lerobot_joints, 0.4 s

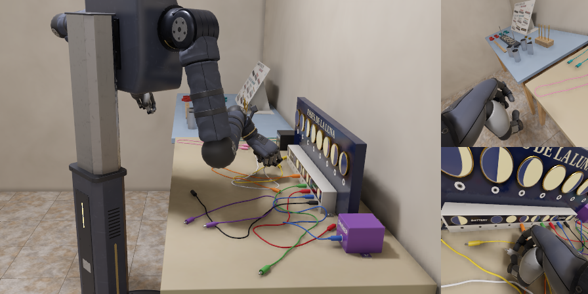R joints -3 19 -31 112 -24 -94 113, 428 -222 37, 31 12 -94, 26 -96 -3, 0, tips 17 35 107, 19 57 108, 6 44 63, -10 41 57, -22 42 51. L joints 14 89 -68 141 -5 -62 136, 336 329 139, 22 -26 -94, -77 -64 0, 9, tips 17 -30 106, 18 -65 108, 6 -43 74, -10 -40 66, -21 -39 60. Torso joints 825. Base. Camera -742 -1139 558, 68 67 -30, 71 -70 2
{"right_j1.pos": -2.6, "right_j2.pos": 19.3, "right_j3.pos": -31.4, "right_j4.pos": 111.9, "right_j5.pos": -24.3, "right_j6.pos": -94.5, "right_j7.pos": 112.7, "right_grip.pos": 0, "right_thumb_x.pos": 17.4, "right_thumb_y.pos": 35.2, "right_thumb_z.pos": 106.7, "right_index_x.pos": 18.7, "right_index_y.pos": 56.7, "right_index_z.pos": 107.9, "right_middle_x.pos": 6.4, "right_middle_y.pos": 44.3, "right_middle_z.pos": 62.8, "right_ring_x.pos": -9.9, "right_ring_y.pos": 40.9, "right_ring_z.pos": 57.0, "right_little_x.pos": -21.9, "right_little_y.pos": 41.8, "right_little_z.pos": 50.9, "left_j1.pos": 13.7, "left_j2.pos": 89.2, "left_j3.pos": -68.0, "left_j4.pos": 141.2, "left_j5.pos": -5.1, "left_j6.pos": -62.3, "left_j7.pos": 135.8, "left_grip.pos": 10, "left_thumb_x.pos": 17.2, "left_thumb_y.pos": -29.6, "left_thumb_z.pos": 106.2, "left_index_x.pos": 17.5, "left_index_y.pos": -64.7, "left_index_z.pos": 107.6, "left_middle_x.pos": 6.3, "left_middle_y.pos": -42.9, "left_middle_z.pos": 74.0, "left_ring_x.pos": -9.7, "left_ring_y.pos": -39.9, "left_ring_z.pos": 65.8, "left_little_x.pos": -21.4, "left_little_y.pos": -38.8, "left_little_z.pos": 59.6, "t1.pos": 824.9, "forward.pos": 0.0, "left.pos": 0.0, "turn_left.pos": 0.0}

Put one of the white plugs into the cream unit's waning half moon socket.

{"right_j1.pos": -4.7, "right_j2.pos": 10.1, "right_j3.pos": -22.2, "right_j4.pos": 109.9, "right_j5.pos": -31.1, "right_j6.pos": -110.0, "right_j7.pos": 127.9, "right_grip.pos": 0, "right_thumb_x.pos": 21.4, "right_thumb_y.pos": 59.2, "right_thumb_z.pos": 88.7, "right_index_x.pos": 23.7, "right_index_y.pos": 34.4, "right_index_z.pos": 90.6, "right_middle_x.pos": 6.4, "right_middle_y.pos": 44.3, "right_middle_z.pos": 62.7, "right_ring_x.pos": -9.9, "right_ring_y.pos": 43.5, "right_ring_z.pos": 55.4, "right_little_x.pos": -21.5, "right_little_y.pos": 41.9, "right_little_z.pos": 50.7, "left_j1.pos": 13.7, "left_j2.pos": 89.3, "left_j3.pos": -67.9, "left_j4.pos": 141.3, "left_j5.pos": -4.9, "left_j6.pos": -62.4, "left_j7.pos": 135.7, "left_grip.pos": 10, "left_thumb_x.pos": 17.0, "left_thumb_y.pos": -29.5, "left_thumb_z.pos": 106.0, "left_index_x.pos": 17.4, "left_index_y.pos": -65.2, "left_index_z.pos": 107.7, "left_middle_x.pos": 6.3, "left_middle_y.pos": -43.6, "left_middle_z.pos": 73.6, "left_ring_x.pos": -9.8, "left_ring_y.pos": -39.9, "left_ring_z.pos": 65.7, "left_little_x.pos": -21.0, "left_little_y.pos": -39.3, "left_little_z.pos": 59.3, "t1.pos": 824.0, "forward.pos": 0.0, "left.pos": 0.0, "turn_left.pos": 0.0}
